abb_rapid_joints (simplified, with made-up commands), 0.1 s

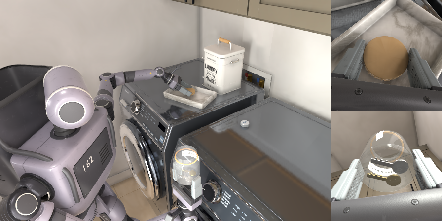R joints 36 -12 -29 61 9 81 -159, 484 -30 191, 2 -1 100, 80 -61 -2, 78. L joints 87 116 -89 85 -59 39 -36, 336 726 60, 80 15 -58, 18 -98 0, 67. Torso joints 370. Camera 614 -565 768, -27 80 -54, 96 27 -7
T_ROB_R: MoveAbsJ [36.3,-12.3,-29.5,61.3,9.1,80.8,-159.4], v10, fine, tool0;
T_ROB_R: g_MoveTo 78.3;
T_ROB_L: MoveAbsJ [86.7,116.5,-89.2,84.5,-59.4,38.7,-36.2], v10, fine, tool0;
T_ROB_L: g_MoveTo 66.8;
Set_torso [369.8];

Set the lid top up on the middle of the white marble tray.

T_ROB_R: MoveAbsJ [36.3,-12.3,-29.5,61.4,9.1,80.8,-159.4], v10, fine, tool0;
T_ROB_R: g_MoveTo 68.2;
T_ROB_L: MoveAbsJ [87.1,116.5,-90.6,84.5,-58.8,37.8,-37.0], v60, fine, tool0;
T_ROB_L: g_MoveTo 56.8;
